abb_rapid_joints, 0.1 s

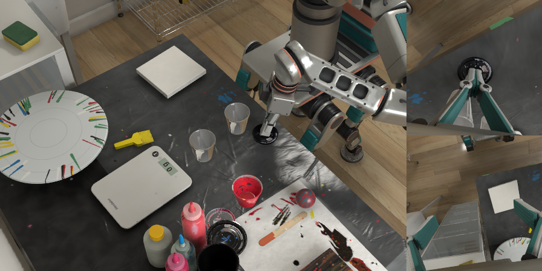R joints 154 39 -99 105 -93 124 -156, 473 -199 351, 0 0 -100, 0 100 0, 144. L joints 58 61 -40 131 111 -118 57, 500 305 20, 17 -12 -98, 64 77 2, 0. Torso joints 158. Camera 1176 1053 1235, -34 -53 -78, -81 58 -5
T_ROB_R: MoveAbsJ [154.4,38.7,-99.2,105.4,-93.3,124.5,-156.1], vmax, fine, tool0;
T_ROB_R: g_MoveTo 143.9;
T_ROB_L: MoveAbsJ [57.7,60.5,-39.6,131.0,110.7,-118.2,56.8], vmax, fine, tool0;
T_ROB_L: g_MoveTo 0.0;
Set_torso [157.6];

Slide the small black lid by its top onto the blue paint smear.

T_ROB_R: MoveAbsJ [154.7,38.6,-99.2,105.3,-93.3,124.7,-156.3], vmax, fine, tool0;
T_ROB_L: MoveAbsJ [58.7,59.1,-42.7,134.8,110.5,-119.0,62.5], vmax, fine, tool0;
Set_torso [156.7];
